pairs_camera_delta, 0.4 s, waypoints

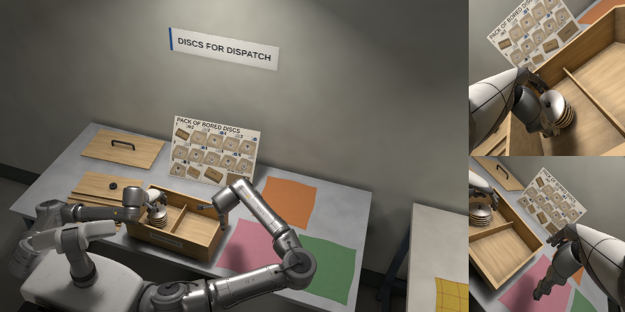R -49 227 1676, -2 73 68, 3 -68 73, 104, tips 9 -10 133, 25 112 135, 6 113 135, -11 113 131. L -331 236 1870, 0 71 70, -40 64 -65, 84, tips 10 0 134, 26 -101 135, 7 -101 135, -11 -44 70. Base. Camera 1539, 2 -73 -68

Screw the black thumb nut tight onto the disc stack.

R: position x=+0 y=+0 z=+0 rotation rx=+0.0 ry=+0.0 rz=+0.0 | L: position x=+1 y=-21 z=-19 grip=+1 thumb thumb_x=+0 thumb_y=+0 thumb_z=+0 index index_x=+0 index_y=+0 index_z=+0 middle middle_x=+0 middle_y=+0 middle_z=+0 ring ring_x=+0 ring_y=+0 ring_z=+0 | base forward=+0 left=+0 turn_left=+0.0
